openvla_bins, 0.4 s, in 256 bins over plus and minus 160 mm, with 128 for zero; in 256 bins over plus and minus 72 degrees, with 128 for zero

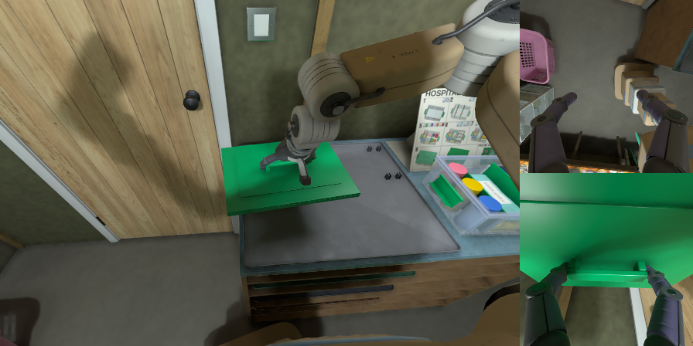R 71 -26 596, -9 25 96, -98 12 -13, 105, tips 0 -60 147, 0 62 147. L -440 46 253, 0 69 72, 95 -22 22, 91, tips 0 54 146, 0 -53 147. Base. Head -18 46. Camera 599, 0 -69 -72

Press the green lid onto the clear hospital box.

129 128 128 128 128 128 183 128 128 128 128 128 128 129 127 128 128 128 128 185 128 128 128 128 128 128 123 93 127 128 128
